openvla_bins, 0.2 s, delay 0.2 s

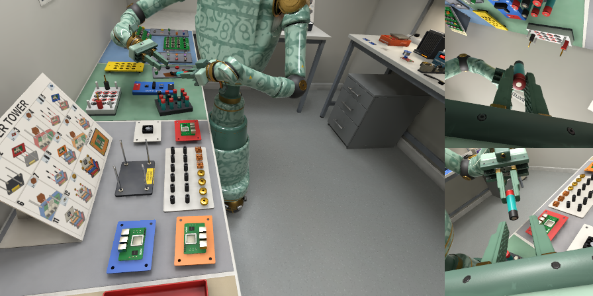R -238 -330 964, 79 60 -12, -53 57 -62, 32. L -140 -286 943, -82 -12 56, -49 66 -57, 17. Base. Camera 1488, 9 -75 -65

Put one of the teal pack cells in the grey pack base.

138 131 123 120 136 116 73 132 129 120 137 118 141 27 128 128 128
